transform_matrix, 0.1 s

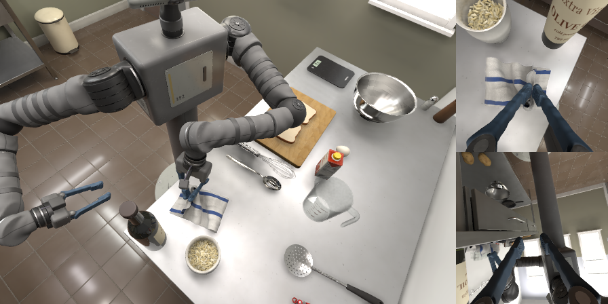R 150 -425 14, -4 92 -38, -100 -4 0, 38. L 366 -205 63, 15 -29 -95, -89 -45 0, 2. Camera 630 -335 815, -36 39 -85, 64 76 8
right matrix: 0.012 -0.999 -0.036 0.150 -0.380 -0.038 0.924 -0.425 -0.925 0.003 -0.380 0.014; gripper: 0.038
left matrix: 0.429 -0.891 0.151 0.366 -0.843 -0.454 -0.288 -0.205 0.325 -0.004 -0.946 0.063; gripper: 0.002

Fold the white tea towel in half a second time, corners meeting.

left matrix: 0.430 -0.891 0.150 0.349 -0.842 -0.455 -0.290 -0.215 0.326 -0.002 -0.945 0.042; gripper: 0.000
